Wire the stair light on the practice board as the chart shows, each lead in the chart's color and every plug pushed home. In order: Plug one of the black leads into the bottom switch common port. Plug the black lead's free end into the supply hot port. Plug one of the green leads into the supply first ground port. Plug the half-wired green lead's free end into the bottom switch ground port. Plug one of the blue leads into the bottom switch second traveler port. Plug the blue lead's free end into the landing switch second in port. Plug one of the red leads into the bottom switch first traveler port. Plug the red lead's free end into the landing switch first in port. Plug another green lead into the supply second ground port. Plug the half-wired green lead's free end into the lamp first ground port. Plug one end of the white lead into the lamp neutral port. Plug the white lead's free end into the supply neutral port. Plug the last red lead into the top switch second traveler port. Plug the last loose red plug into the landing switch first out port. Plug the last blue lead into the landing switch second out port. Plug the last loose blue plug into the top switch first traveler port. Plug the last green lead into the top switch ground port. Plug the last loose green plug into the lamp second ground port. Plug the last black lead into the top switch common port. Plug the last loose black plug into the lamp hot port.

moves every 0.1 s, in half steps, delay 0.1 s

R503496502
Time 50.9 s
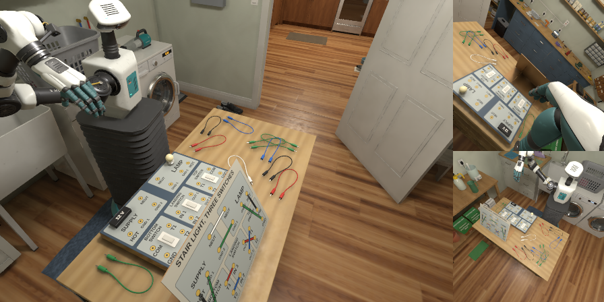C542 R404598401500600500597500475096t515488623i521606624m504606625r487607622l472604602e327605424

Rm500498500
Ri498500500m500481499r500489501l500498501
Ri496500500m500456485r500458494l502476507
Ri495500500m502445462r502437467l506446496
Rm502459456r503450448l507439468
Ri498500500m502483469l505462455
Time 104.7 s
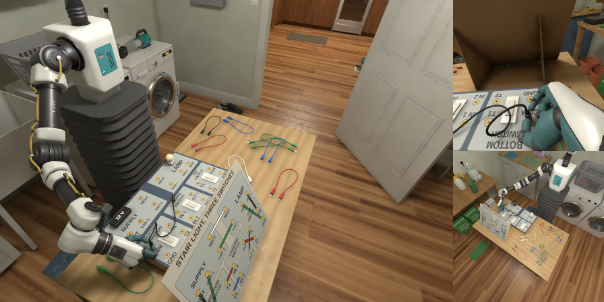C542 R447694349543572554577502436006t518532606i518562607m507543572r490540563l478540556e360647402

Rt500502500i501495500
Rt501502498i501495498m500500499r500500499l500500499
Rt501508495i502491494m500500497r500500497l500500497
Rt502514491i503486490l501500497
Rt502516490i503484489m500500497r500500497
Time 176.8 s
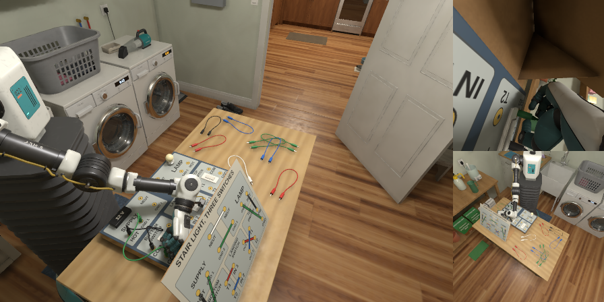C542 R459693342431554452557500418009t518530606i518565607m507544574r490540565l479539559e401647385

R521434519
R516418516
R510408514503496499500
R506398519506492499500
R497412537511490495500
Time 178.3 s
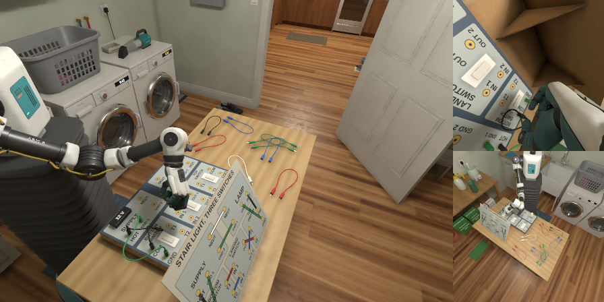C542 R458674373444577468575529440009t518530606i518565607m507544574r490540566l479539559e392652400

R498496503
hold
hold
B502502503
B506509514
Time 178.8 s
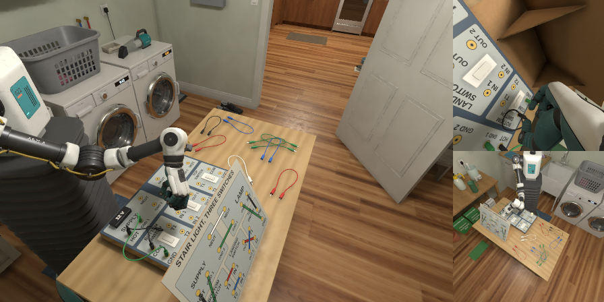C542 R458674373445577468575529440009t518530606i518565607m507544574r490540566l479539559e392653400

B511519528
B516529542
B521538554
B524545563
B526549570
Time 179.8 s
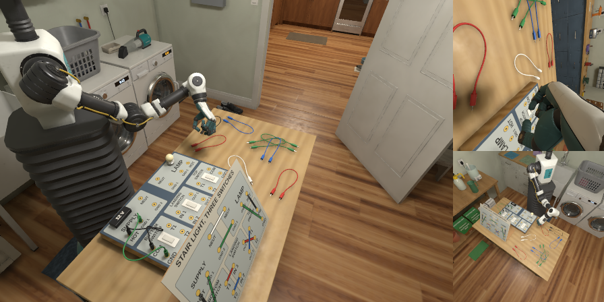C542 R478674473462577448592529475009t518530606i518565607m507544574r490540566l479539559e407653467

B516528541
B510517526
B504508511
hold
hold
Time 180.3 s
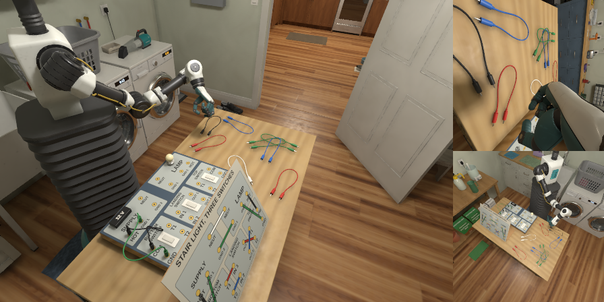C542 R476674501468577444595529485009t518530606i518565607m507544574r490540566l479539559e406653490

hold
hold
hold
hold
hold
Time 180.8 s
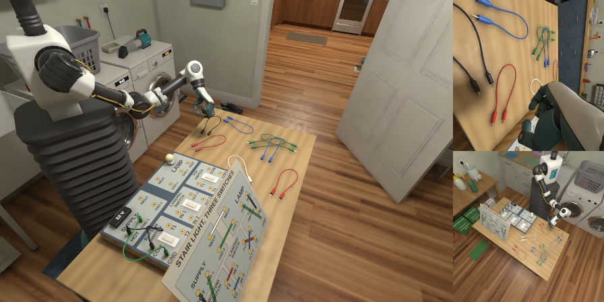C542 R477674500468577445594529485009t518530606i518565607m507544574r490540566l479539559e406652490

hold
R510512507509492501500
R525530520519484504500
R539546532530476506500
R548556543542470507500
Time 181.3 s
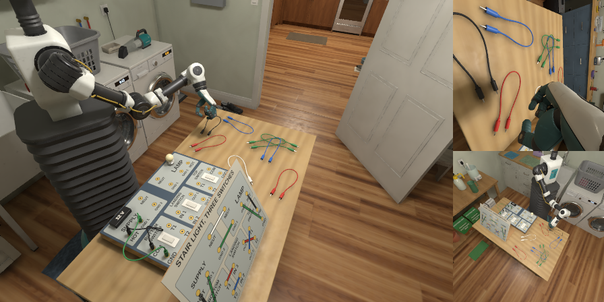C542 R481679503470581450595532496009t518530606i518565607m507544574r490540566l479539559e407653489

R550556551548468504500
R545550555551470503500
R539540556555474501500
R535530558556478500500
R533520559559482499500
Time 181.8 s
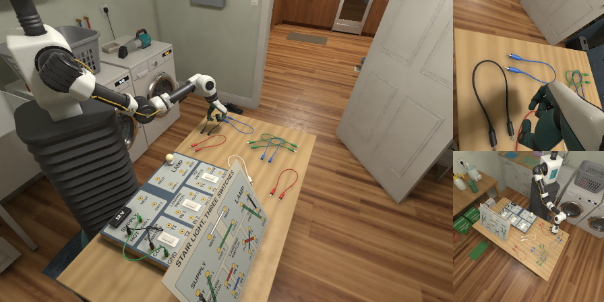C542 R493693518475595482589530535009t518530606i518565607m507544574r490540566l479539559e414653482

R533508559559488499500
R532496553557492498500
R529490549556496497500
R523498537547498496500
R515512525536500498500
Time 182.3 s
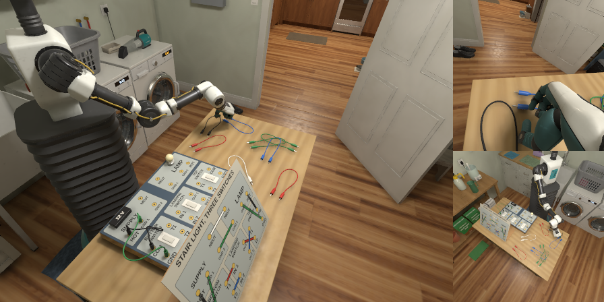C542 R502695534475593528585507552009t518530606i518565607m507544574r490540566l479539559e420652474

R507522512518502498500
R501524503
R497516501
hold
hold
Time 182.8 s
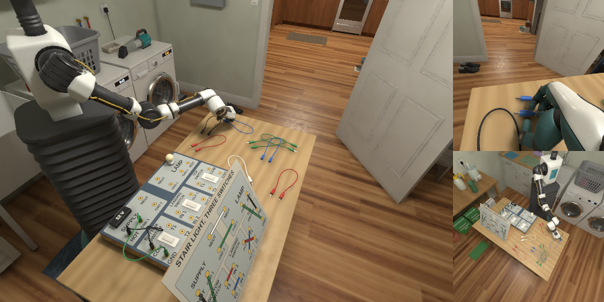C542 R504700537476589539585500552009t518530606i518565607m507544574r490540566l479539559e422652472

hold
R506514509
R516528516500498500500
R514530515
R509526508
R501524506
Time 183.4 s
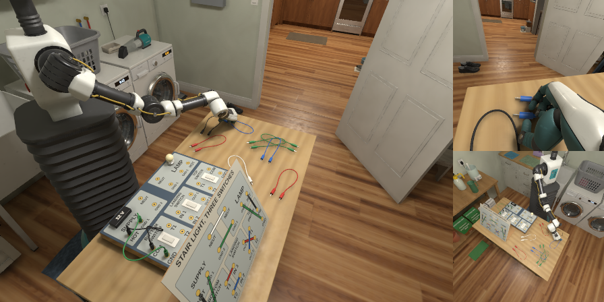C542 R507705539475589539585500553009t518530606i518565607m507544574r490540566l479539559e426646475

R499518502
R496508499
hold
Rt499499501i500500501
hold
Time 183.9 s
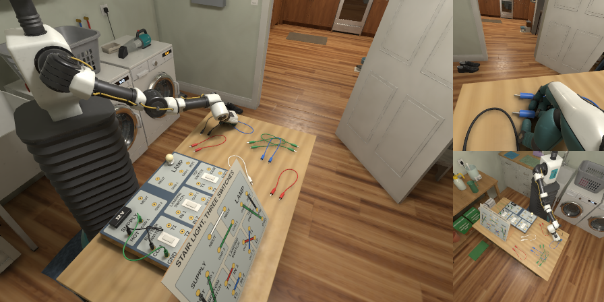C542 R507709540476589539585500553009t518530606i518565607m507544574r490540566l479539559e429641478

Rt499504501i500496501
Ri500496500
Ri500495500
Ri501495500
Rt499502500i500500501
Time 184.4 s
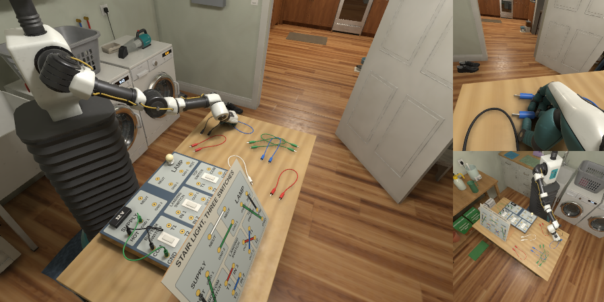C542 R507709540476589539585500553004t518533606i518561608m507544574r490540566l479539559e429641478

Rt500502498i501496498m500500499
Rt501510494i502489494m500500497r500500498l500500498
Rt501517490i503483490r500500497
Rt501518490i503483490m500500497l501500497
Rm500500497r500500497
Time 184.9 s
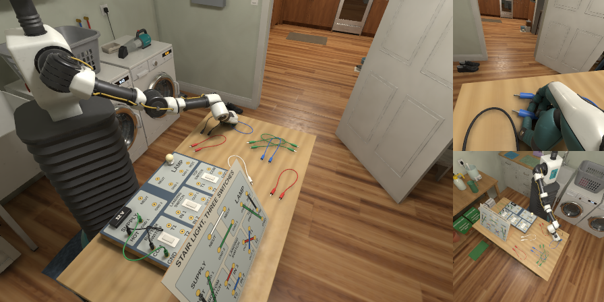C542 R507710540476589539585500553001t519534605i519557606m507544572r490540564l479539558e429641478

Rt501518490m500500497r500500497l501501498
Rm500500497r500500497l500500498
Rm500500497r500500497l500500498
hold
R494498501m500500497r500501497l500501498
R494496501
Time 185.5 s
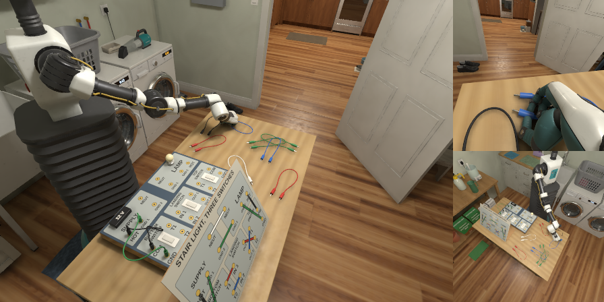C542 R507710539476589539585500553000t519535606i519557607m507544567r491540559l479539554e429641478

R494488501
R496476499t501516491i503485491m500501498r499501499l500501498
R496464499498500499500t500511494i502489494m500501498r499501499
R497456498497500498500t499507496i501493496m500501498r499501499
R497444501495500497500r500501499l500501499
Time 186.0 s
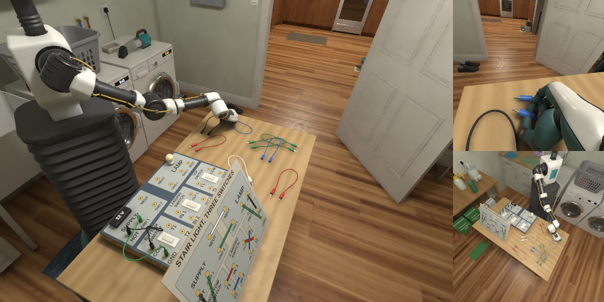C542 R507706539476589538585500553001t519535606i520557607m507545563r490541557l478541551e427645476

R498432499492500494500t501508496r500502499
R498422499487500494500t502510495i501491496
R499414497486498493500t502512493i502489494
R503402499485498490500t502514492i503488493
R502394497481500489500t502516491i503486492
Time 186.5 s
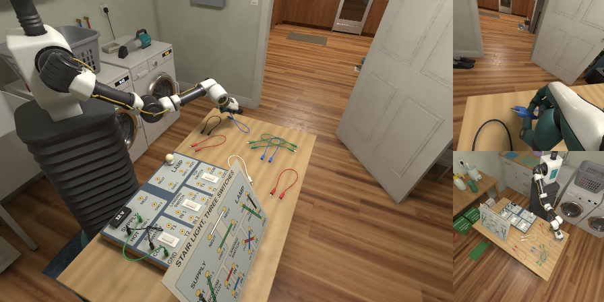C542 R508688539481593530585500553001t518534606i519556607m507545562r490543555l478542550e424647477

R502390497477500487500t501517490i503485491
R502386497476500486500t501518489i503484490
R502388497473500486500
R502386497471500485500t502518489i503484490
R502384497472500484500
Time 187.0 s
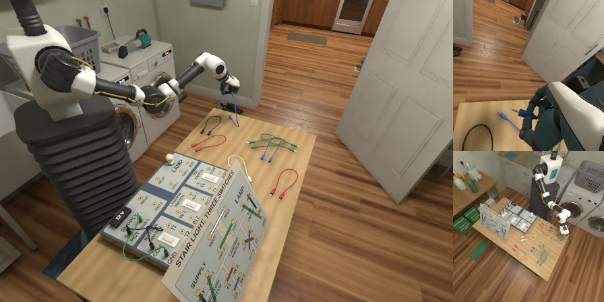C542 R510660537493599511585500553001t518535606i520556607m507545562r490543555l478542550e426639485

R503386495472500484500
R503392488471498482500
R500400478470498480500t501516491i503486491
R495412468470498480500t501511494i502490494
R491420457470500480500t500507496i501493496
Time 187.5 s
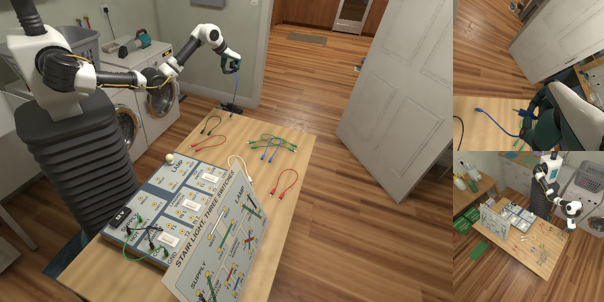C542 R512632533509598485585500553001t519535606i519556607m507545562r490543555l478542550e428625495

R487430445469500479500
R481440436467498477500t501509496i502492496
R473452426467500477500t501511495i502490495
R468462415466500479500t501513493i502489493
R460476407466502482500t501514492i502487492
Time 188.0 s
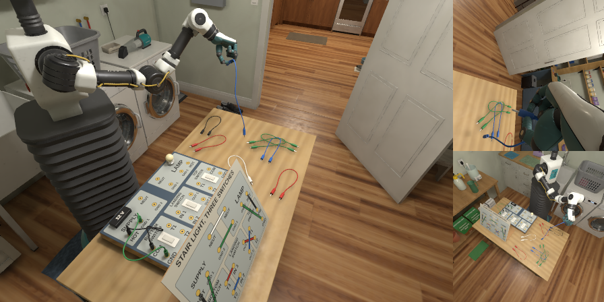C542 R509614516529586459584497554001t519535606i519557607m507545562r490543555l478542550e425625497

R454484398466502482500t501516491i503485491
R445490397470504484500t501518489i503484489
R439492398470506487500t502518489
R439494405471508490500t502519489i503483489
R443494417474508492500i503483489
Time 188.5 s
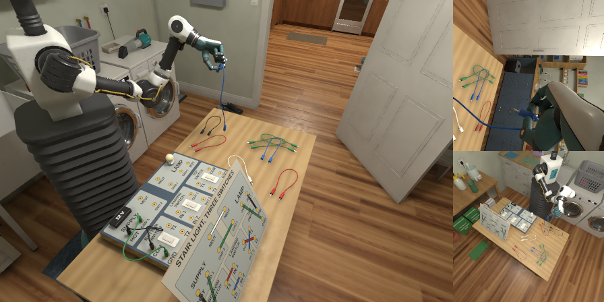C542 R497610488540566436585499552000t518535606i519556607m507545562r490543556l478542550e419640492

R449496429480508494500
R454498440483508496500
R459498450485506497500
R465498459489506498500
R473496472492504497500t502517490i503484490
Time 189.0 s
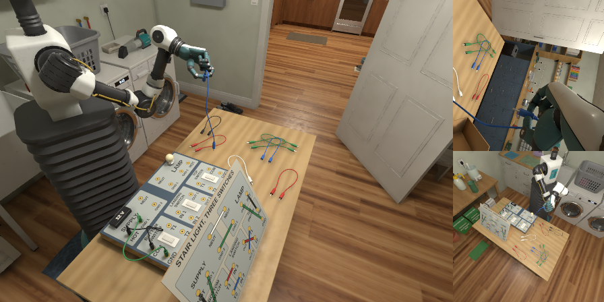C542 R485609469539551423588503547000t518536606i519557607m507545562r490543555l478542550e413650487

R479498481494504498500t501512493i502488493
R487498491497502501500t501508496i502491496
Ri501491496
hold
hold
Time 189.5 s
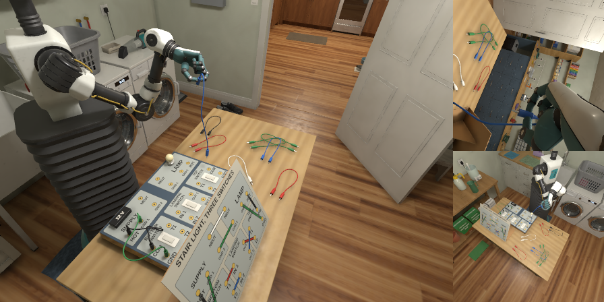C542 R481609464538547421589504545001t518535606i521557608m507545562r490543555l478542550e412652486

hold
hold
hold
R496496502
hold
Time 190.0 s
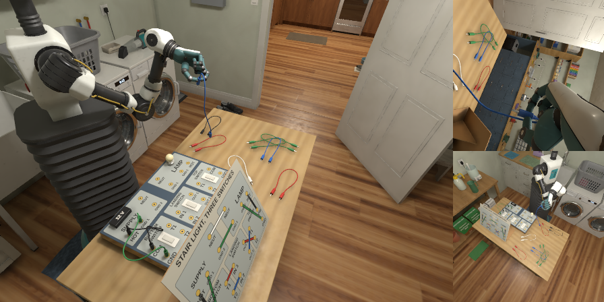C542 R481609464538548421589504545001t518535606i520557608m507545562r490543555l478542550e412652486

hold
hold
B500500499
B503503492
B507508480
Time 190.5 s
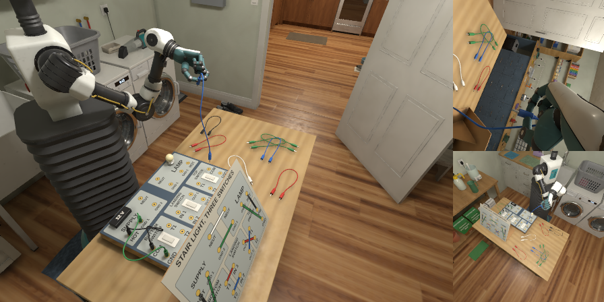C542 R481609464538548421589504545001t518535606i520557608m507545562r490543555l478542550e412652486

R497496505 B513513465
B518517452
B522521441
B524524434
B526526428
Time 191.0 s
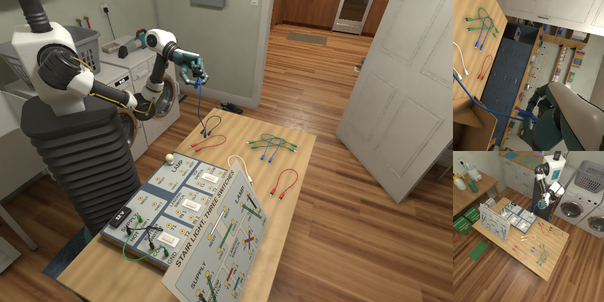C542 R479608455526548416595504532001t518535606i520557608m507545562r490543556l478542550e414652487

B527526426
B527525429
Rt502509496i500491494 B525523433
B521520442
B517517452
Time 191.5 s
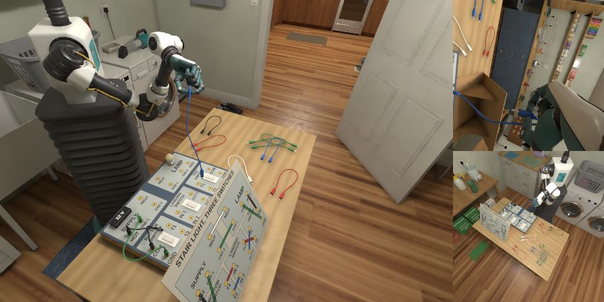C542 R474609438503547412600504505001t518535606i520557608m507545562r490543555l478542550e419652485

B513512465
B507507480
hold
hold
hold
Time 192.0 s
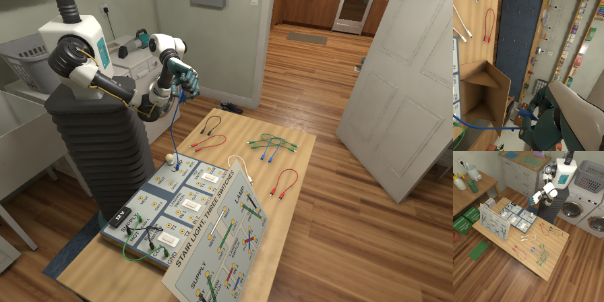C542 R470609432493547412600504494001t519535606i519556607m507545562r490543556l478542550e421652485

hold
hold
hold
hold
hold
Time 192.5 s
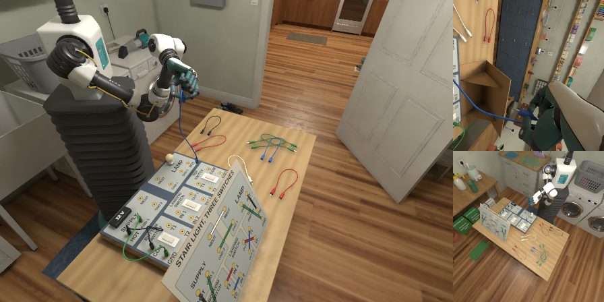C542 R470609431493548412600504494001t519535606i519556607m507545562r490543555l478542550e420652485

hold
hold
hold
hold
hold
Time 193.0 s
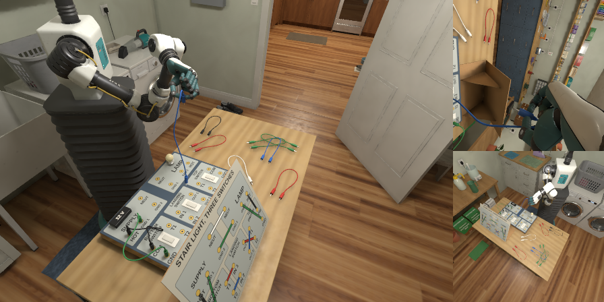C542 R470609431493548412600504494001t519535606i519556607m507545562r490543555l478542550e420652485

R492500497497504501500
R482502490496508499500
R475504483493512500500
R473506479490514500500
R471510478490516500500
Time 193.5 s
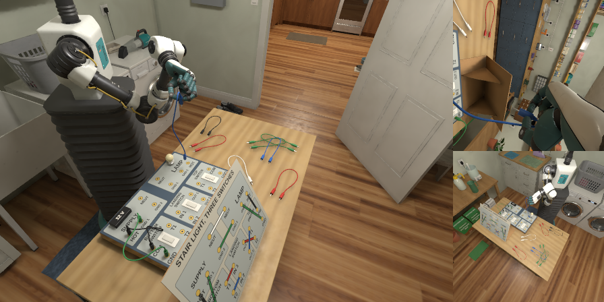C542 R467610429488545411599504489001t519535606i519556607m507545562r490543556l478542550e419654483

R470514477490518500500
R471516475491520499500
R472516474491520499500
R473520469491522499500
R475522466491522499500
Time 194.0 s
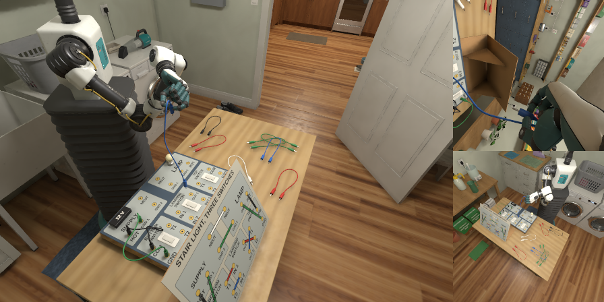C542 R459614422474537411596501472001t519535606i519556607m507545562r490543555l478542550e413660475

R482522463493522500500
R493520461498518499500
R502520458501516498500
R507520454502516497500
R507524447504518498500t500509496
